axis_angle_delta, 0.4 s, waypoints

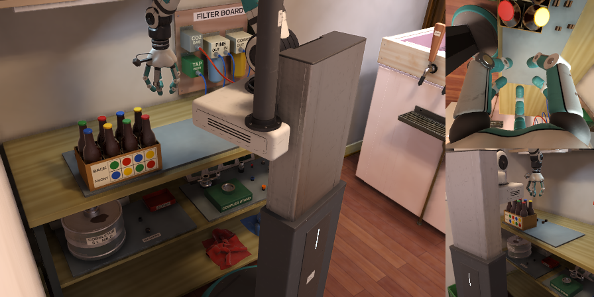R 505 31 299, 0 0 -100, 49 -87 0, 52, tips 0 -34 147, 32 -11 147, 20 27 147, -20 28 147, -33 -11 147. Base. Camera -579 899 888, 57 -63 -52, -73 -68 1

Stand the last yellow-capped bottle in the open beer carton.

done
